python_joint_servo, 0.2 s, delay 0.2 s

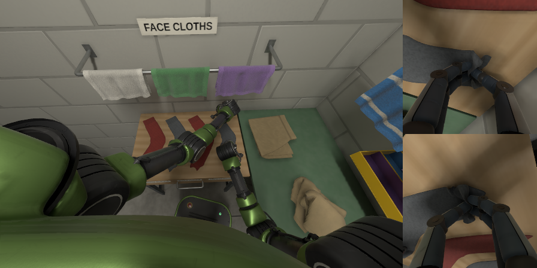R joints -33 -6 106 -29 -73 -132, 440 -48 817, 1 0 -100, -97 23 -1, 0, tips 0 -7 145, 12 5 146, -12 5 146. L joints -24 38 46 -39 -69 -105, 680 28 818, 0 0 -100, 75 66 1, 0, tips 0 9 145, 12 -5 146, -12 -4 147. Torso joints 648. Base. Head 14 60. Camera 97 16 1637, 48 12 -87, 24 -97 0
right.servo_j([-0.580, -0.096, 1.856, -0.512, -1.268, -2.297])
right.gripper.move(0.000)
right.move_thumb(0.000, -0.007, 0.145)
right.move_index(0.012, 0.005, 0.146)
right.move_middle(-0.012, 0.005, 0.146)
left.servo_j([-0.416, 0.661, 0.797, -0.680, -1.208, -1.834])
left.gripper.move(0.000)
left.move_thumb(0.000, 0.009, 0.145)
left.move_index(0.012, -0.005, 0.146)
left.move_middle(-0.012, -0.004, 0.147)
torso.move(0.648)
base.move(0.000, 0.000, 0.000)
head.move(0.243, 1.046)

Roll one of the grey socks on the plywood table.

right.servo_j([-0.551, -0.130, 1.924, -0.460, -1.246, -2.293])
right.move_thumb(0.000, 0.018, 0.129)
right.move_index(0.012, -0.016, 0.135)
right.move_middle(-0.012, -0.015, 0.136)
left.servo_j([-0.434, 0.587, 0.945, -0.735, -1.229, -1.823])
left.move_thumb(0.000, -0.018, 0.129)
left.move_index(0.012, 0.016, 0.134)
left.move_middle(-0.012, 0.018, 0.135)
